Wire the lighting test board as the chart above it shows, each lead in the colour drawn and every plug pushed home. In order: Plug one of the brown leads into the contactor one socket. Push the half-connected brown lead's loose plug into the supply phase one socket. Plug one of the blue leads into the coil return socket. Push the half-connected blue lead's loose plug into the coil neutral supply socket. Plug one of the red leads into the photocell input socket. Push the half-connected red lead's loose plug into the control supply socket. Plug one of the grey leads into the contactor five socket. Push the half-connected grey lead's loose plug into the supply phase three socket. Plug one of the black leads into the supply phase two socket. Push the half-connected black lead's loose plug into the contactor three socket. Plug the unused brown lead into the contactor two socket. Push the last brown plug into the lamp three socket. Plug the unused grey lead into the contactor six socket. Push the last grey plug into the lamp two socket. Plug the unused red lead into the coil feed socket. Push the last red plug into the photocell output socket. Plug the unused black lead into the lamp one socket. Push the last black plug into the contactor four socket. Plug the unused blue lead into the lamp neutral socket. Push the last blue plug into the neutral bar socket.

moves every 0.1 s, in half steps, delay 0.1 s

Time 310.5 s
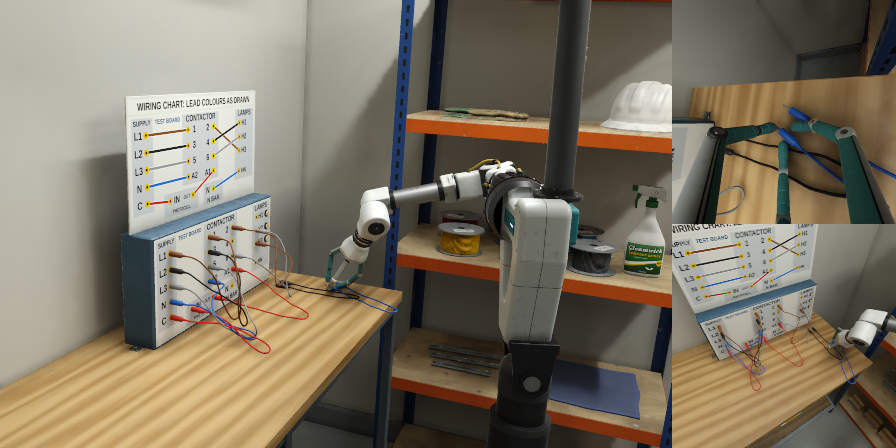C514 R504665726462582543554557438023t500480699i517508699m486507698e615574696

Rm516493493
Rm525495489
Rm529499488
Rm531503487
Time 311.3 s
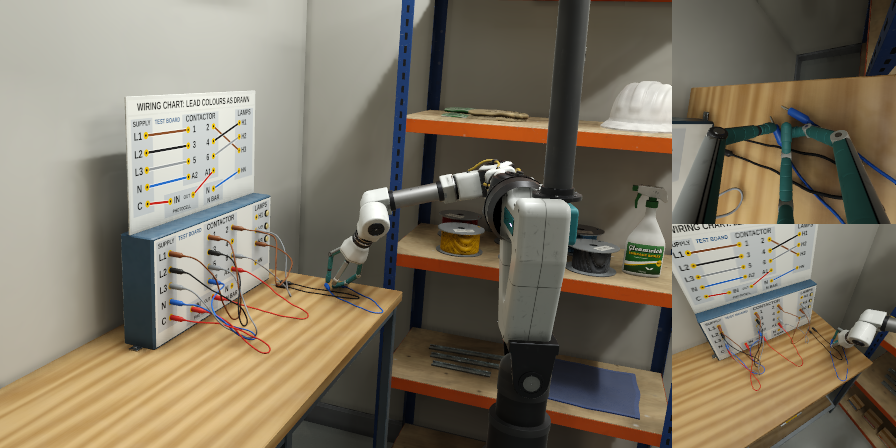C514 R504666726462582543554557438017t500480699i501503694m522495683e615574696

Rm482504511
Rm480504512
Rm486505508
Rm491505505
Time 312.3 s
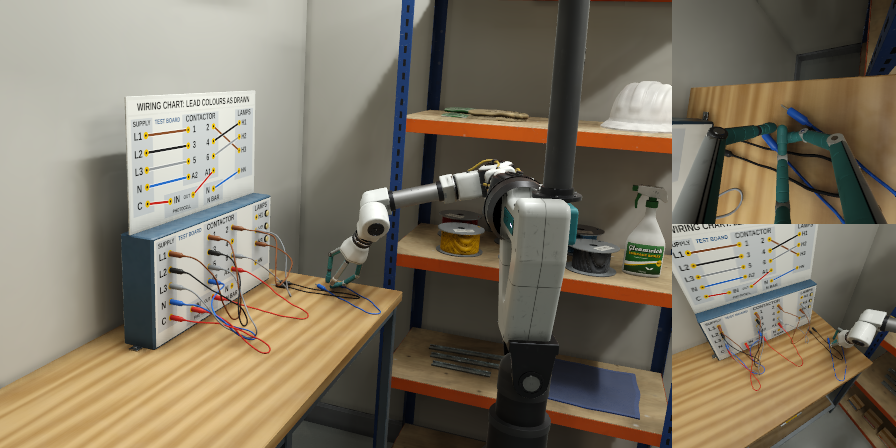C514 R504666726462582543554557438010t500480699i498505694m507493690e615574696

Ri519505505m479515509
Ri514505504m488508503
Ri517508504m491506501
R503500499i518510505m488508502
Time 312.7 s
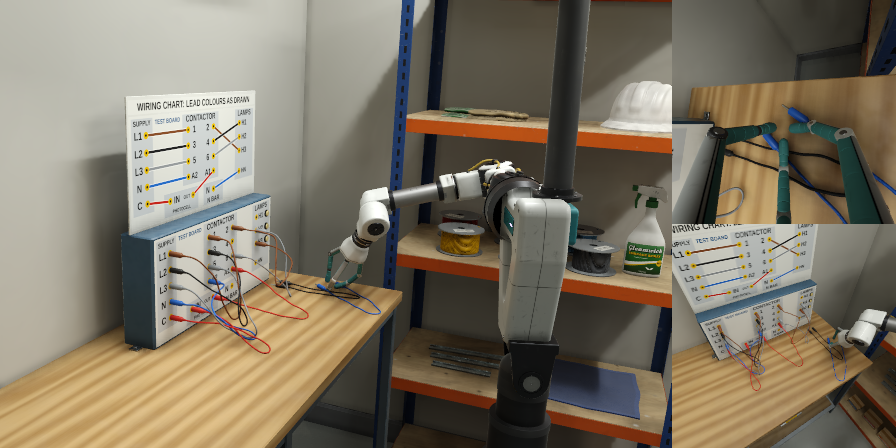C514 R504666726462582543554557438024t500480699i518507699m485508699e615574696

Ri516513504m487510502
Ri511515504m488510502
Ri505515503m491508503
Ri499515502m497506503
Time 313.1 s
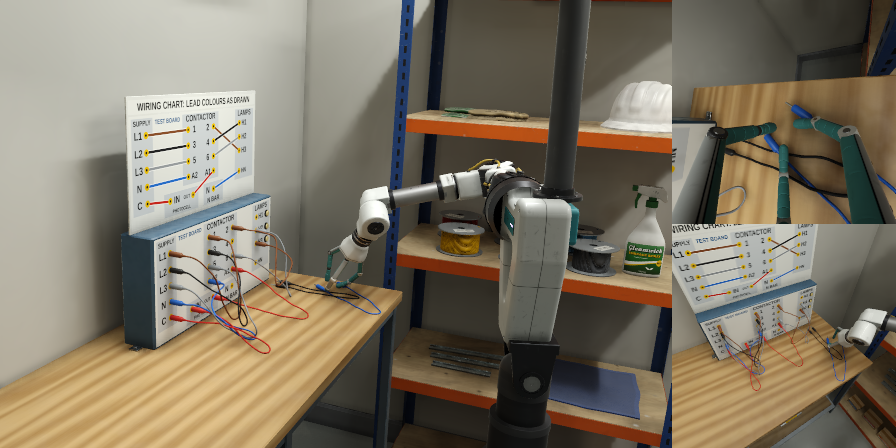C514 R504665726462582543554558438034t500480699i523510701m478512699e615574696

Ri494514501m502503503
hold
hold
hold
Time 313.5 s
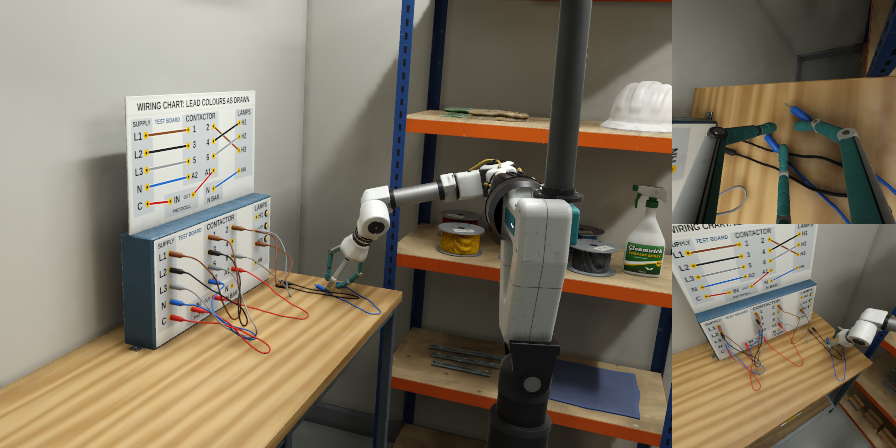C514 R504664726462582543554558438033t500480699i520512701m478512701e615574696

hold
R503500499i499499499m502499499
R503488497i501500500m499500500
R498474493500502500500i501500500m500501500
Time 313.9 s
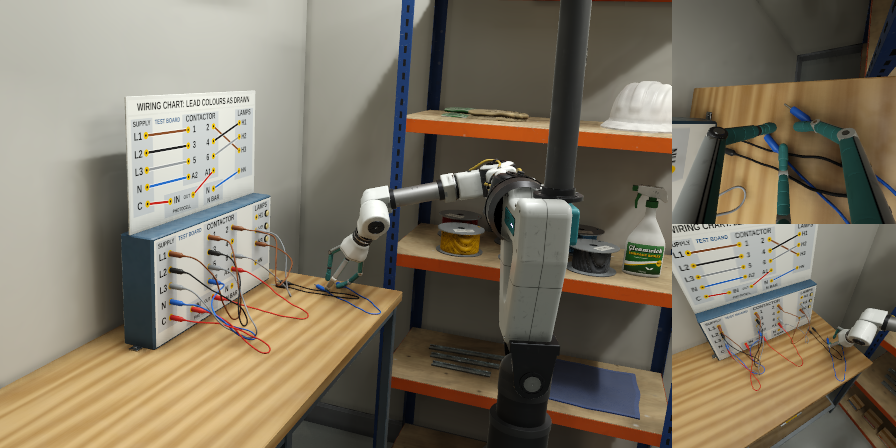C514 R504665726462582543554557438031t500480699i519512700m479511701e615574696

R493462485500506500500
R485458471502510501500i499499500m502500499
R480462463500512500500i498498499m503499499
R477466459500514500500
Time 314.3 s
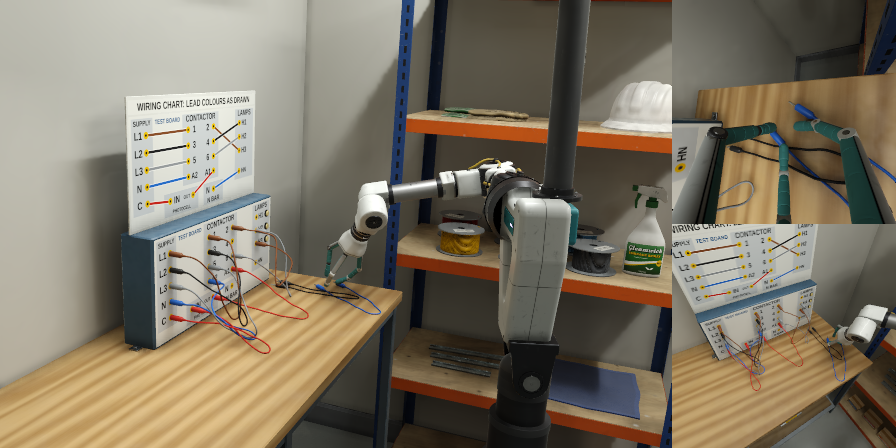C514 R503660724464582544552557436031t500480699i520512701m480512701e615573696

R478470460500512500500i498499499m502499499
R486478469500510500500
R490484479m501499499
hold
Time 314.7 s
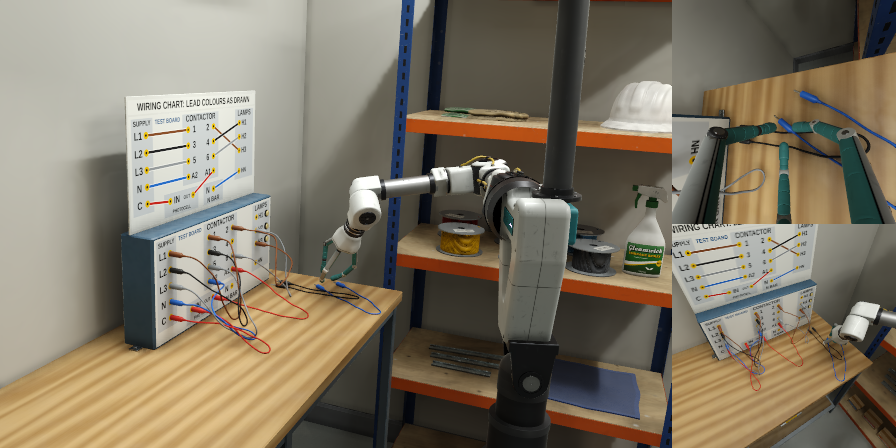C514 R499656718467582546548557433028t500480699i518511700m482510700e610572697

R500494494
hold
R501496496
hold
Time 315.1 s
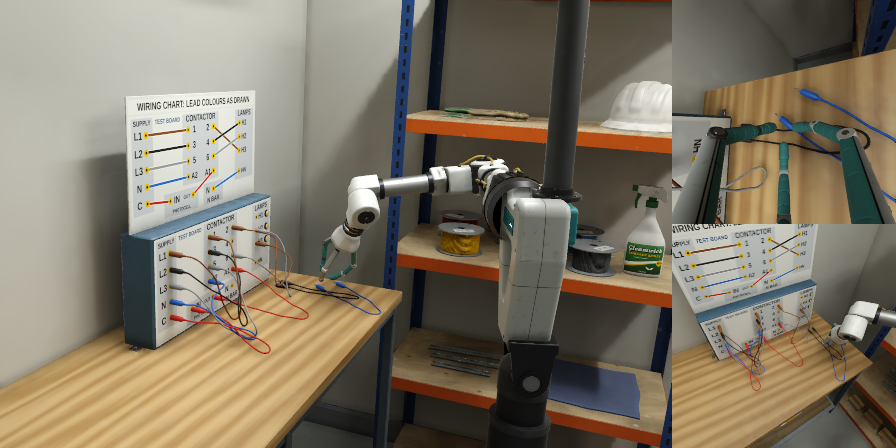C514 R499655718467582546547557433027t500480699i518511699m483510699e608572697

hold
R490512516
R481526535502502501500
R475540544502504501500
R476544542
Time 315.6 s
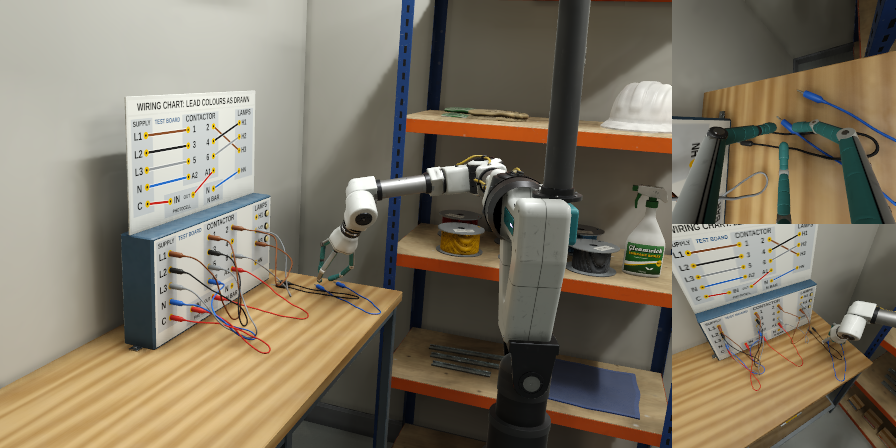C514 R496659722467582547547557433027t500480699i518511699m482510699e605571697

R485544529
R494540515
R499526504
R501512498
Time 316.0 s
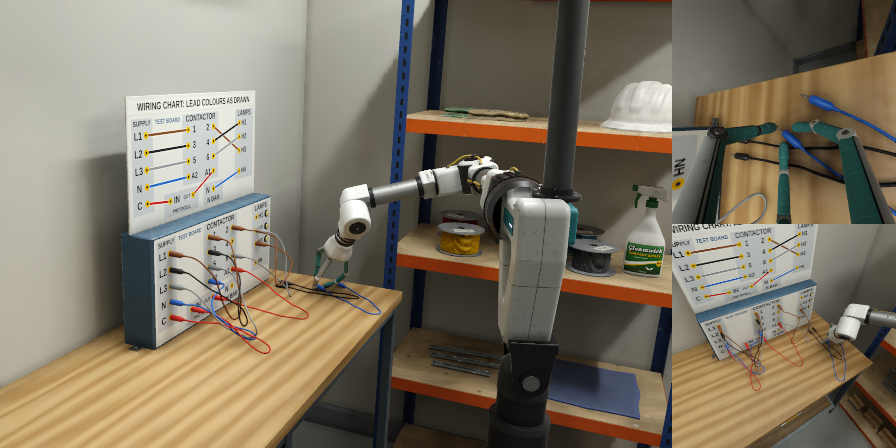C514 R494665726468582547546557432027t500480699i518510699m483509699e601571697

hold
Rm499502501
Rm499503502
Ri499503501m499504502
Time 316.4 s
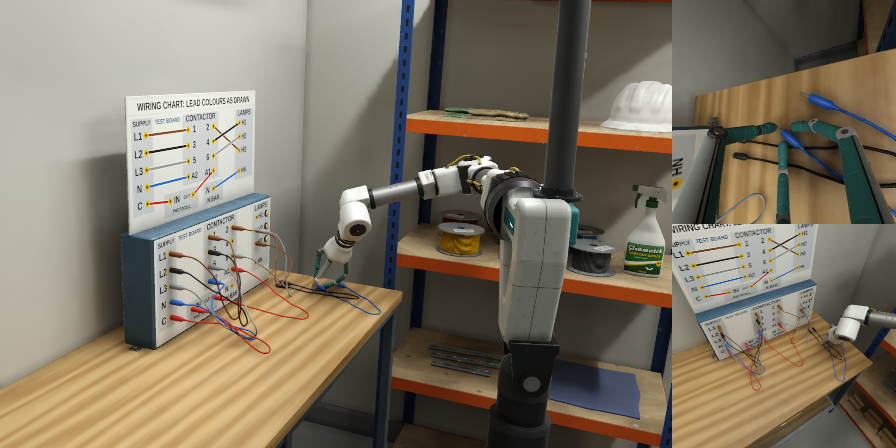C514 R494665726467582548546558432025t500480699i518508699m484508698e600571697

Ri499502500m524488490
Ri477489492
Ri476489491m523488490
Rm523490487
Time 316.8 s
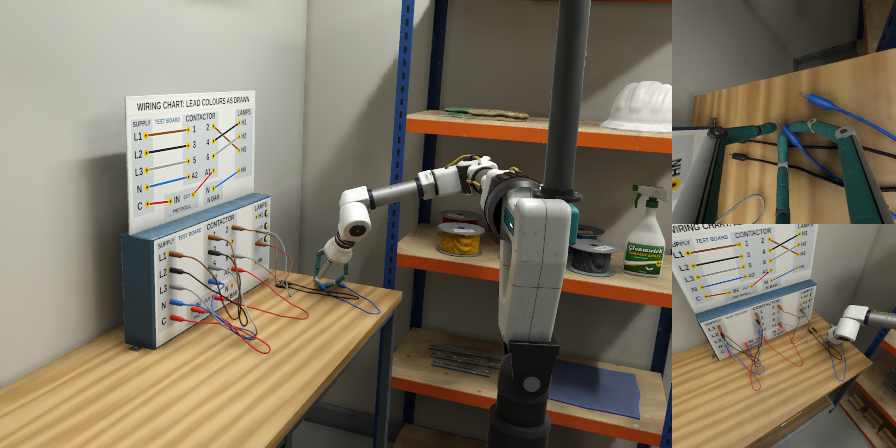C514 R494666726468582548546557432014t500480699i513504697m495495693e600571697

Ri482493493m526497487
Ri485493494m522503491
Ri495496497m506501497
hold
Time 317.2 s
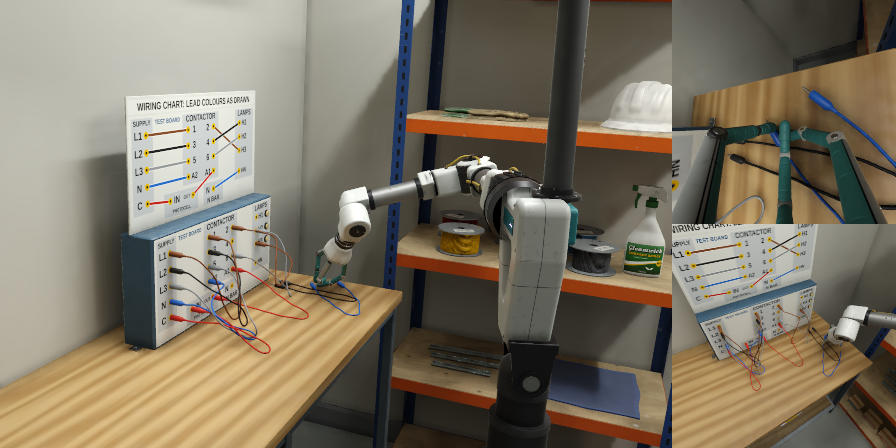C514 R494666726468582548546558432017t500480699i497499691m520490680e600571697

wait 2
Ri521511509m483509512
Rm479511513
Ri518510507m478511512
Ri511507503m477513510
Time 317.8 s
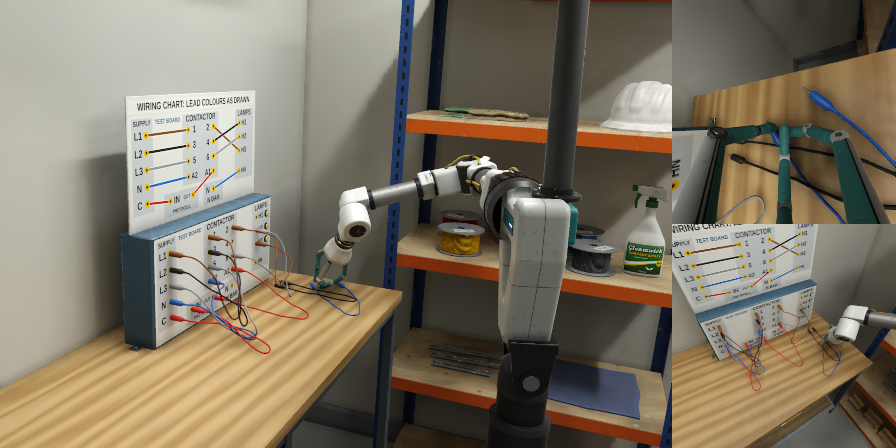C514 R494666726467582548546558432013t500480699i510505697m507496689e600571697

Ri513510503m482510507
Ri517514503m485509505
Ri518517504m493504502
Ri516518504m492505502
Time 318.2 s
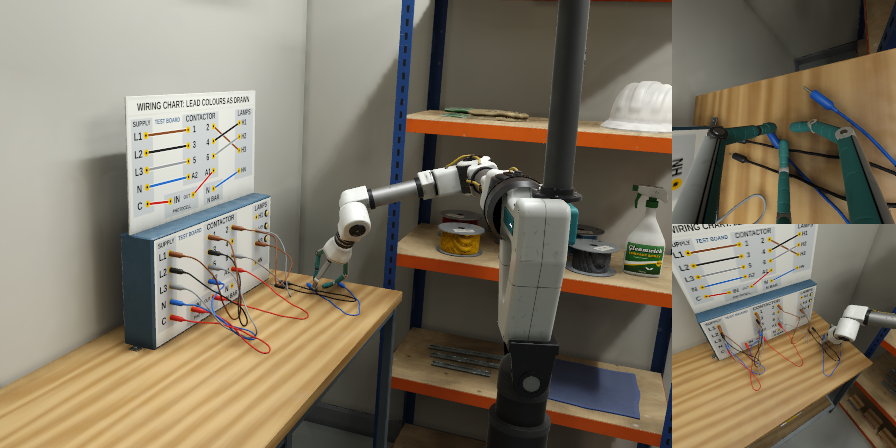C514 R494665726467582548546558433026t500480699i519509699m484509699e600571697

Ri511517504m493505502
Ri506516504m493505502
Ri502514504m496505502
Ri498513504m499504502
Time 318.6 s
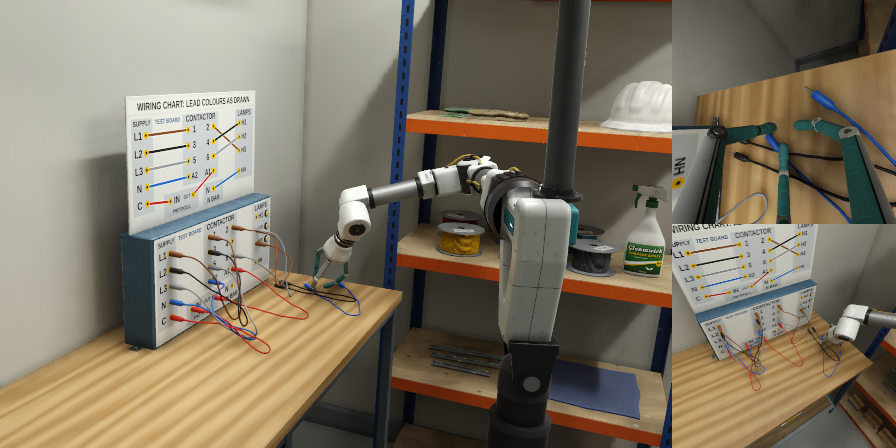C514 R494665726467581548546558433031t500480699i521511700m480511700e600571697

Ri495512503m502503501
hold
hold
hold
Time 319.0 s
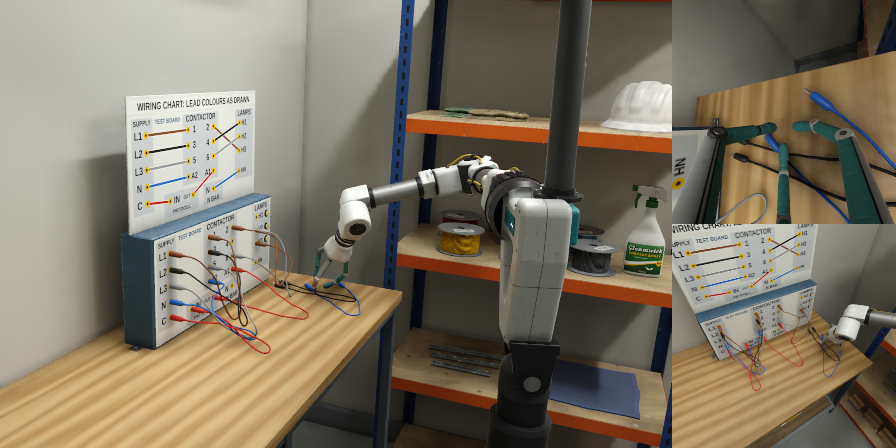C514 R494665726468581548546558433030t500480699i519511701m480511701e600571697

hold
R501500498i499500499m501499499
R501488498i500500501m500500501
R499474491498504499500t500499500i501501500m499501500
R498462482500506500500t500500501
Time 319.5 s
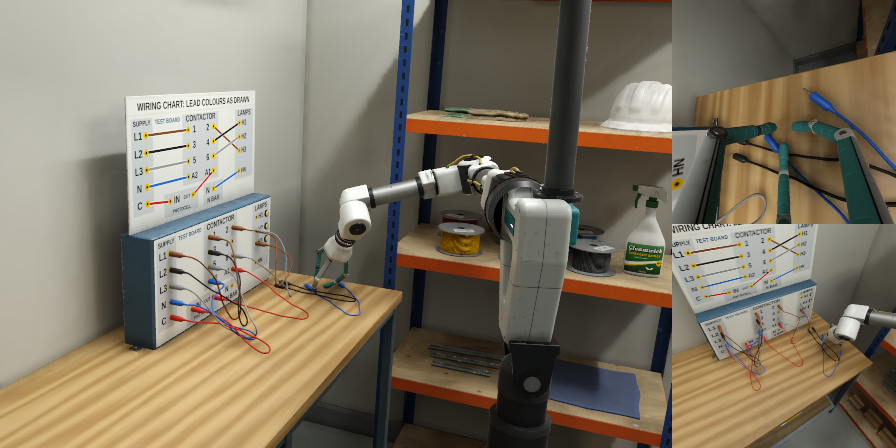C514 R494665726468582548546558433028t500480699i518510701m481510700e601571697

R499458468500510500500t500501500i502501499m501500499
R499462457500514500500t500501500i500500499m502499499
R496464454500516500500i499499498
R496468454500516500500m502499499
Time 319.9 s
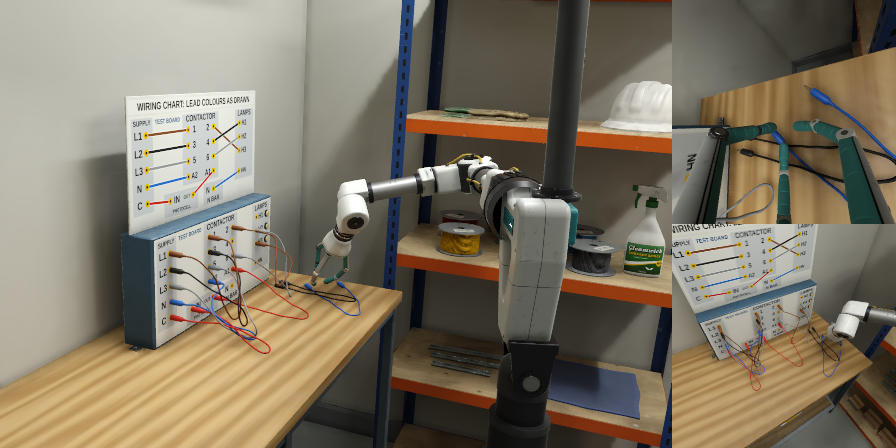C514 R494659722471582549542557430029t500481700i519511701m481511700e599570697

R498476465i499499499
R497484478
R502492490
R502494494
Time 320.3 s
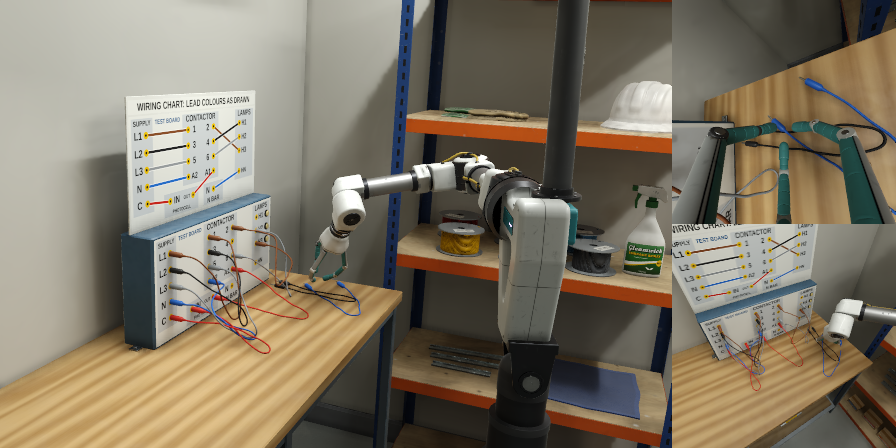C514 R494655717474582551538557427027t500481700i518510699m482510699e597570697

R502496494
hold
hold
hold
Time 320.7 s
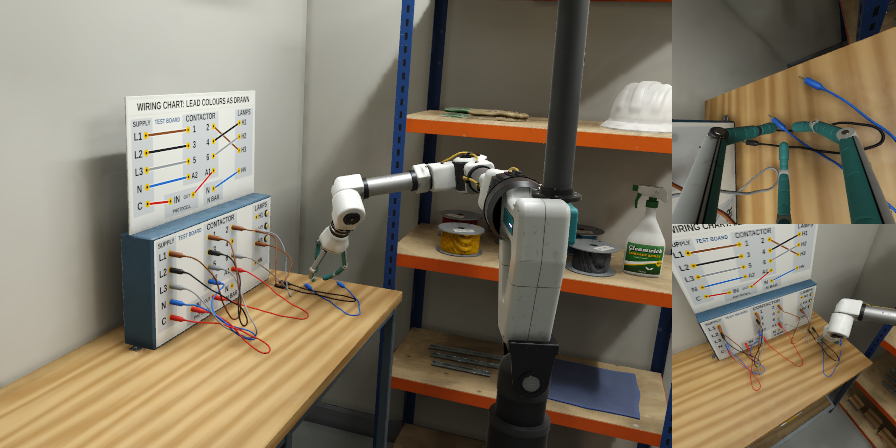C514 R493655716474582551538557427027t500481700i518510699m482510699e597570697

R496504505500502500500t500503500i498499500m502499500
R489508513t500505500i493496500m507496500
R485512518t500505500i491495500m509495500
R482514521502502501500t500505500i496498500m504498500
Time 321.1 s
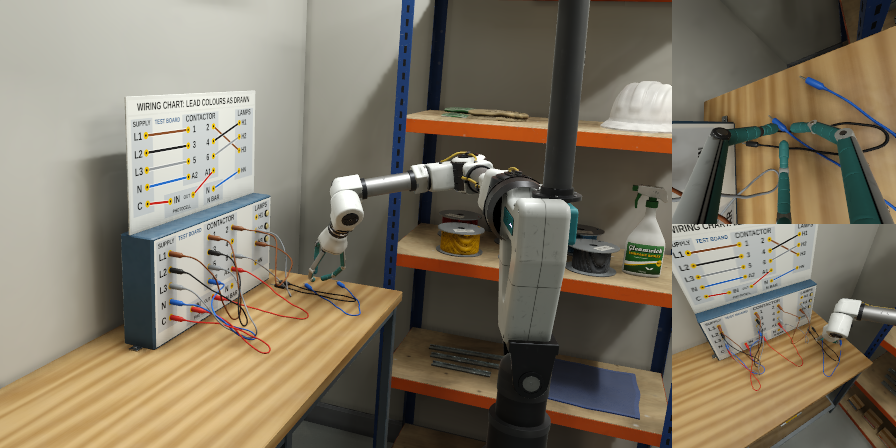C514 R492656718474582551537557427015t500485700i512507700m488507700e595570697

R482514521t500501500
R482514521t500511496i488493495m512493495
R482514521500502500500t500503500i498499500m502499500
R482514519t500509497i490494496m510494496
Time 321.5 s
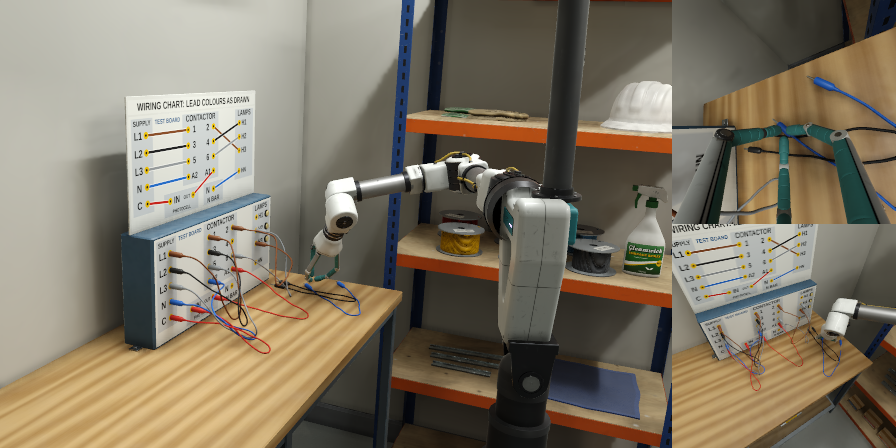C514 R489659722475582552537557427000t500493698i505503698m495503698e591570697

R486514516t500497502i503502502m497502502
R490514511e479496499
R493514506
R499514502
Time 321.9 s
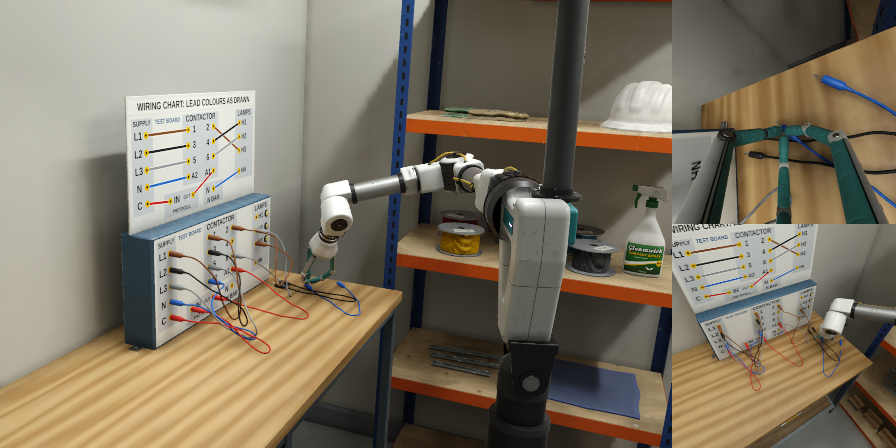C514 R487662724475582552536557427006t500490700i508504699m492504699e588569697

R501514498
R501514496
R503512499
R506510502
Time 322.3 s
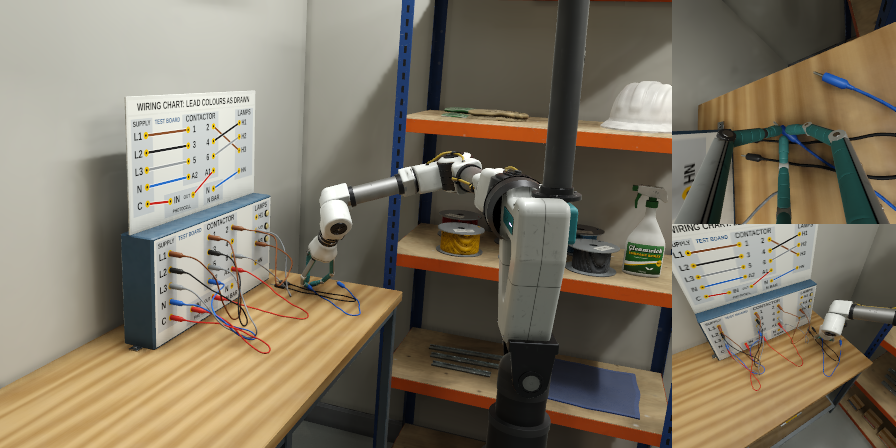C514 R486664725475582552536557427007t500490700i509504699m492504699e587569696

R507506509500502500500i499502500
R512504515500504500500m500502500
R515502523500508500500i499503500m501503500
R519502528500510500500
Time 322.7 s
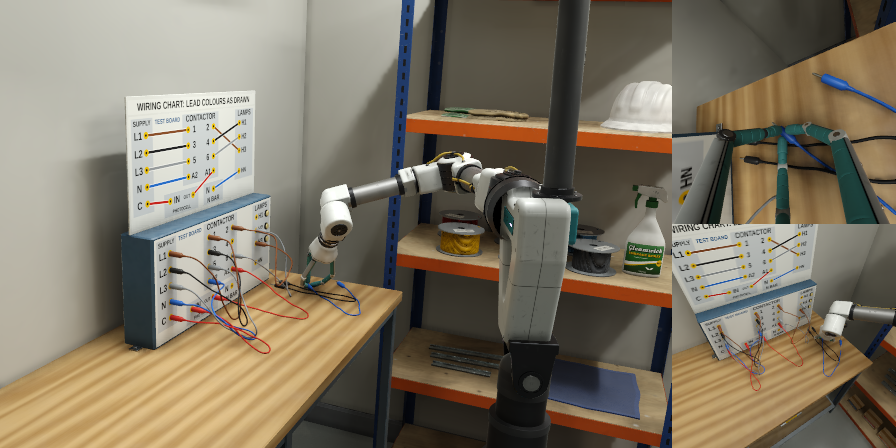C514 R487665726475582552535557426008t500490700i509504699m489503699e587570696

R521502529500510500500i499503501m503503501
R519502528500510500500m504503501
R516502521m504504501
Rm505504500
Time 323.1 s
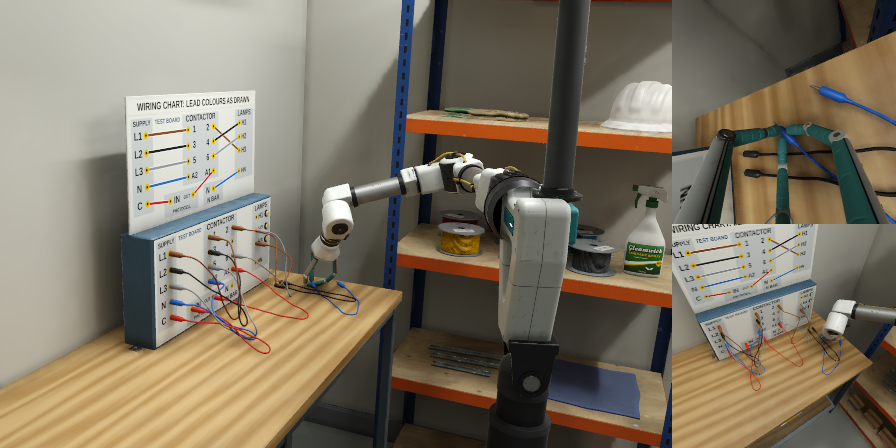C514 R490665730478582553531557424009t500490700i510506700m489504700e588570697

hold
hold
R507492505t500498500i500502499m504506499
R506482502t500492500i506505499m498509499
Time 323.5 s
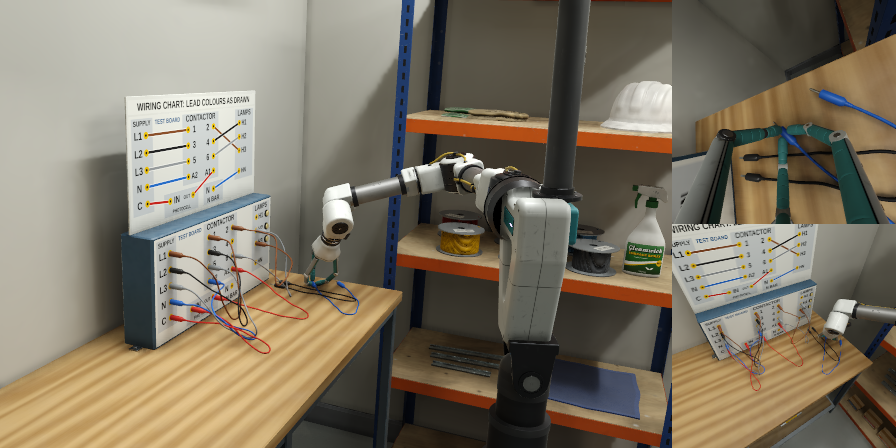C514 R490665731478582553531557424010t500489700i510506700m489505700e589570697

R507472494t500491500i508506499m495511499
R506466483t500493500i508505499m493508500
R506462472i503501500m495500500
R505462463i500498501m498496501
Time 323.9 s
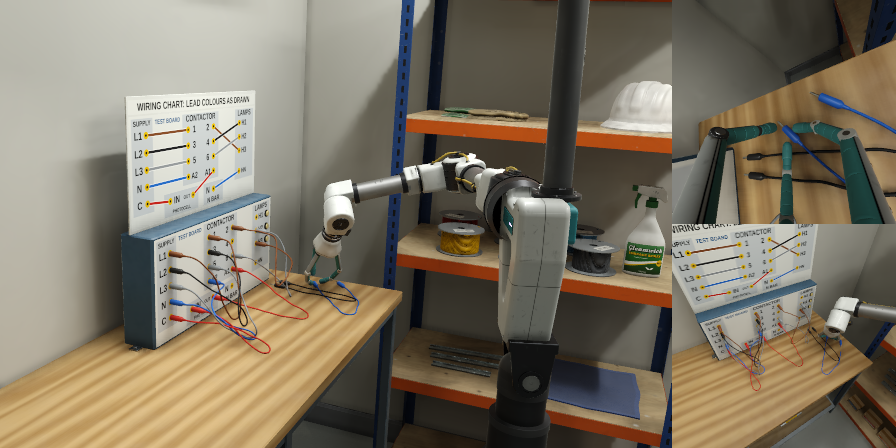C514 R491662730479582553531557424029t500481700i518512699m484515699e590570697

R506464460
R508468460i499498500m500497500
R507476470
R504484482
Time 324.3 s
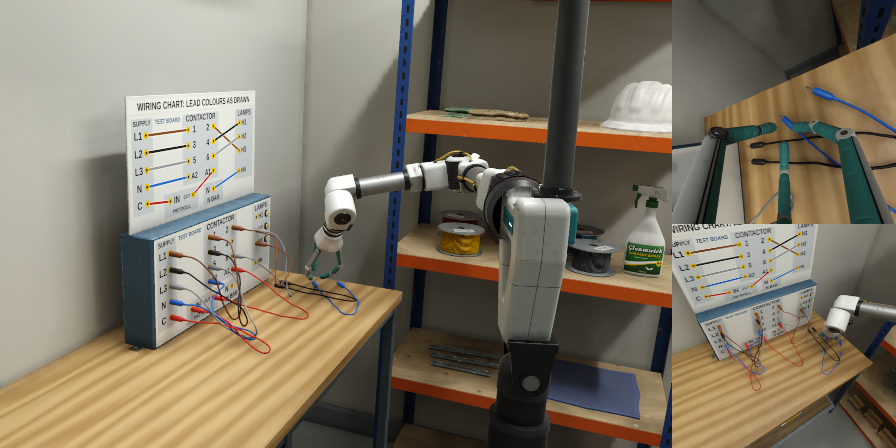C514 R492656724478582553531557424026t500480700i517510700m483510699e592569697

hold
hold
hold
R500512513500506500500
R499528527500512500500
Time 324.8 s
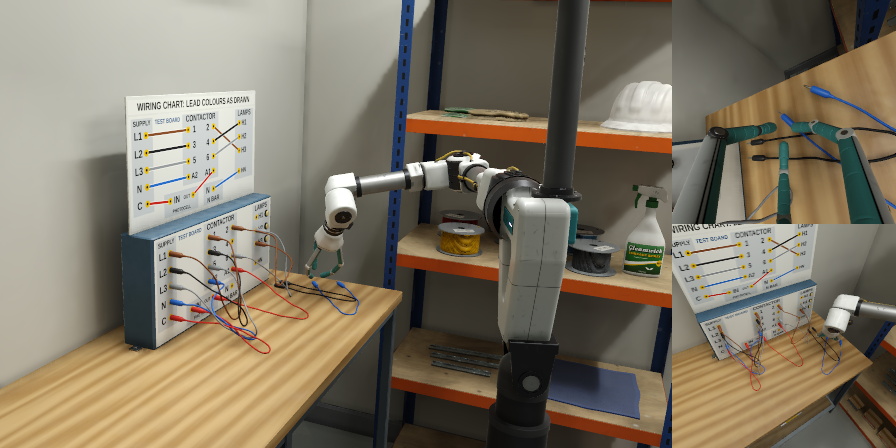C514 R492655723479582553531557424026t500480700i517510699m483510699e592569697

R496542533501514498500
R499544527500512500500
R499540515500508500500
R502534507
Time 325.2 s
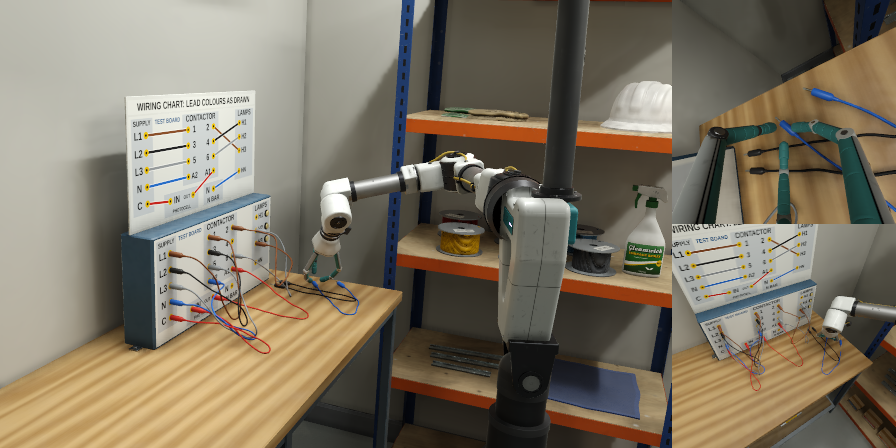C514 R491662728483582554525557422026t500480700i517510699m483510699e587570696

R502524501
hold
hold
Ri500503501m499502501
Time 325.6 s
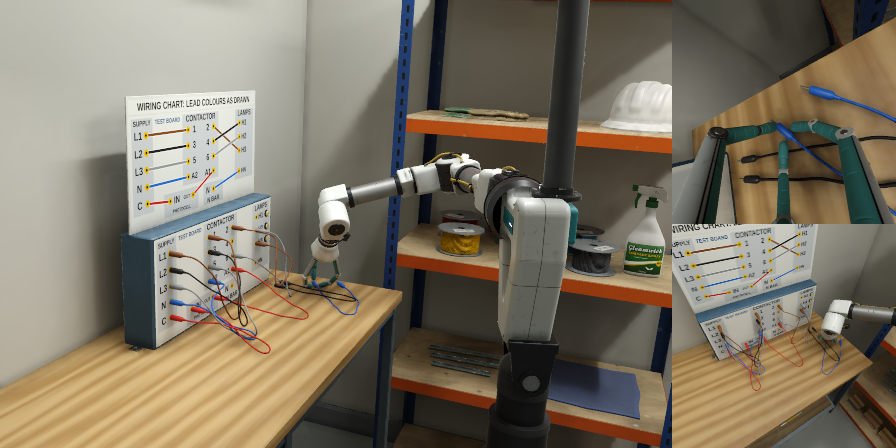C514 R491665729483582555524557422025t500480700i517508699m484508699e586570696

hold
Rm498503502
Ri476488491m523488491
Rm523488490
hold
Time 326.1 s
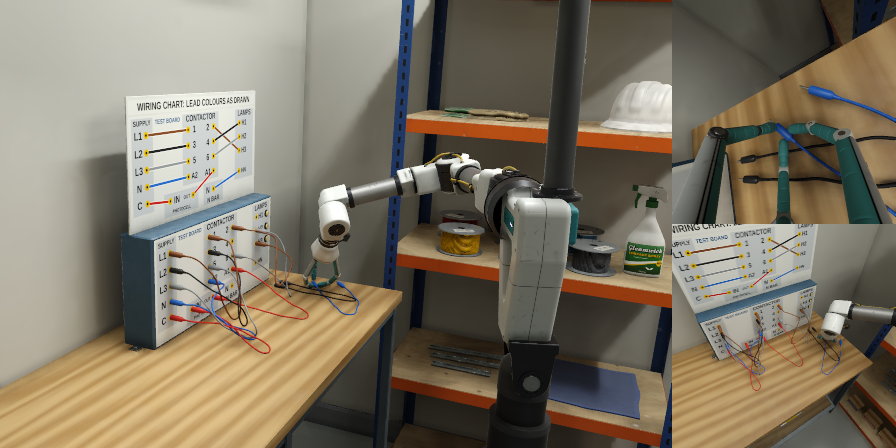C514 R491666729483582555524557422015t500480700i510503697m490503697e586570696

Ri484499494m516498494
Ri485501495m515500496
Rt500499500m515501496
Rt500501500m515500495
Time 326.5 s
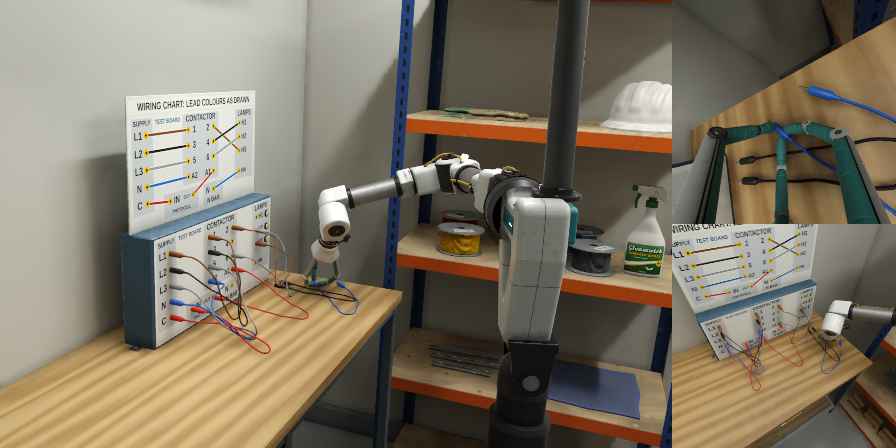C514 R491666729483582555524557422014t500480700i510501697m490501696e586570696

hold
hold
hold
R503480497
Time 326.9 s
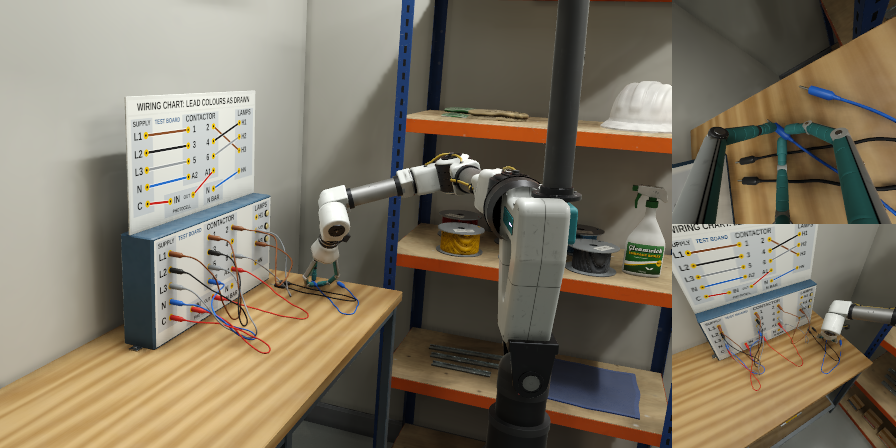C514 R491666729483582555524557422014t500480700i510502697m490502697e586570696

R505468493500498500500
R509466486500488500500
R516476480500474500500
R520486475502462501500
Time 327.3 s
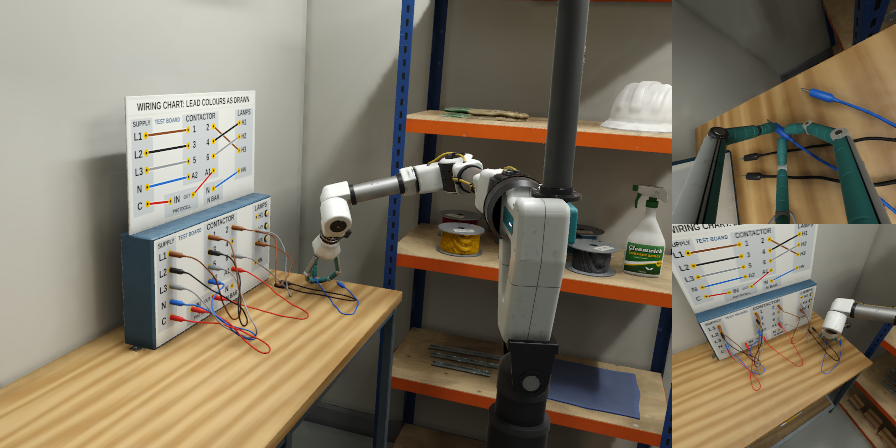C514 R492662728481582554529557423014t500480700i510502697m490502697e590570697

R525492473502458501500
R526496471500456500500
R526498471500454500500e575514498
R524498470500454500500e579516495
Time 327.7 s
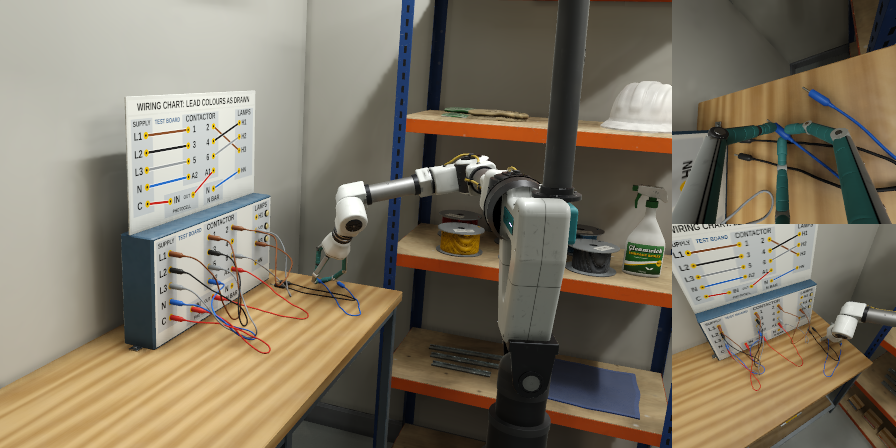C514 R495662723468582548546557432014t500480700i510502697m490502697e602571697

R526498471500454500500e578518490
R524496470499454502500e574516491
R524498470499454502500e568514489
R523502472500458500500e562516489
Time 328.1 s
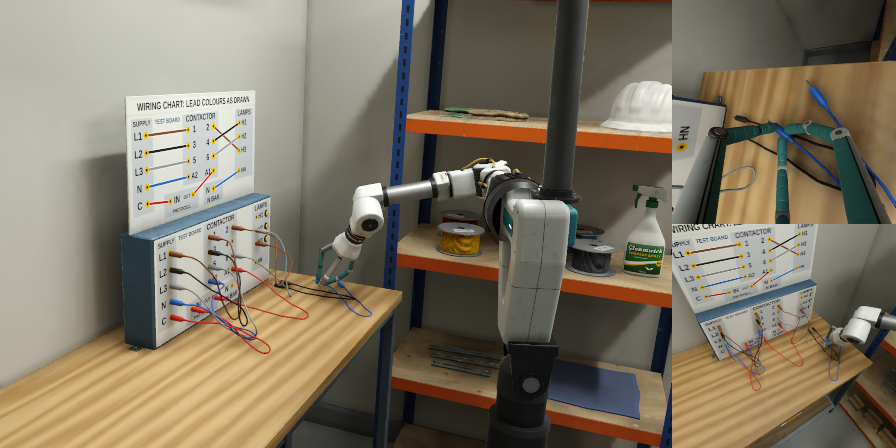C514 R498662719458582539560557444014t500480700i510502697m490502697e611573696

R519504477500462500500e548512490
R515514482500474500500
R509520488
R505518491
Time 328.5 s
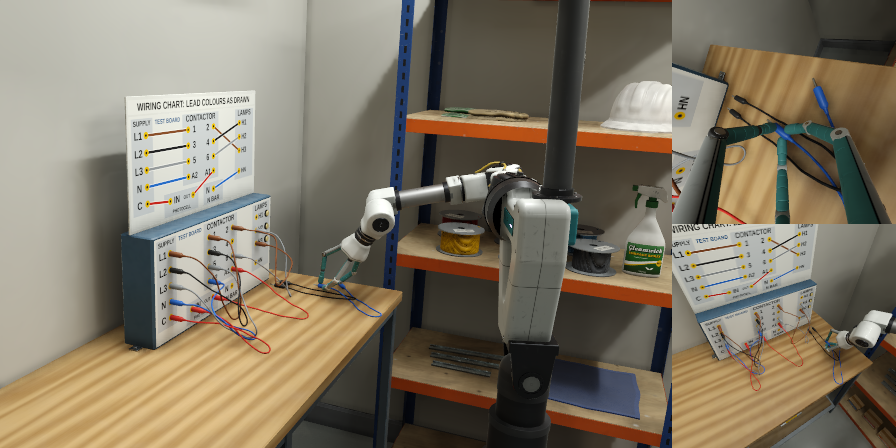C514 R500663715452582531570557457014t500480700i510502697m490502697e620575695

hold
hold
hold
hold
Ri510506500m490506500
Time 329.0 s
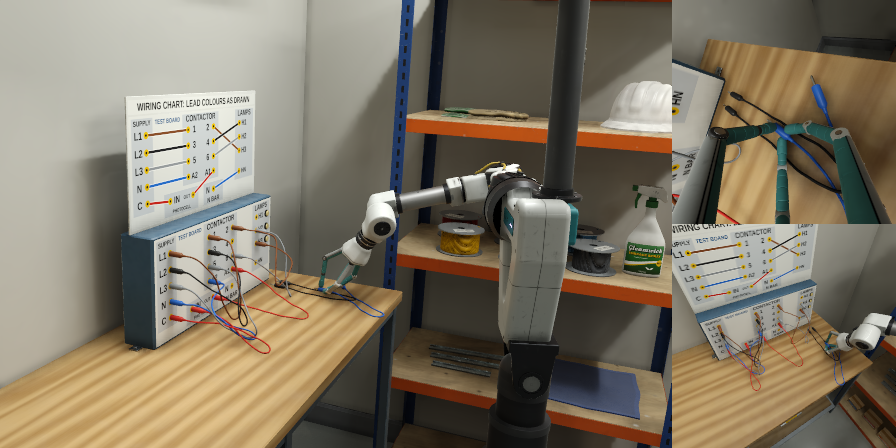C514 R500666715451582530570557458014t500480700i510502697m490502697e620575695

Ri512507499m488507499
Ri511506497m489506497
Ri508505500m492505500
Ri500502503m500502503
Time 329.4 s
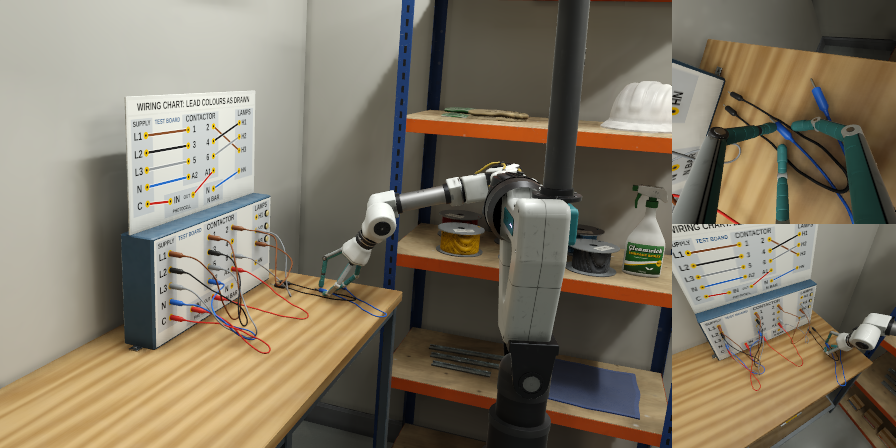C514 R500666715451582530570557458030t500480700i521508695m479509695e620575695

Ri497501504m503500504
Ri495499503m506499503
Ri493499503m508499504
Ri492500503m510500503
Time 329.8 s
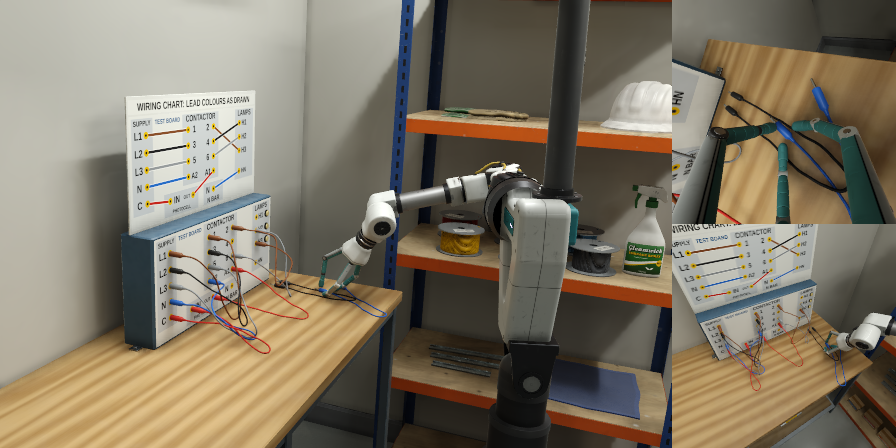C514 R500665715451582530570557458026t500480700i518509699m482509699e620575695

R503500499i493501502m508502503
Ri496503500m504504500
Ri501505498m497506498
Ri505507497m492508497
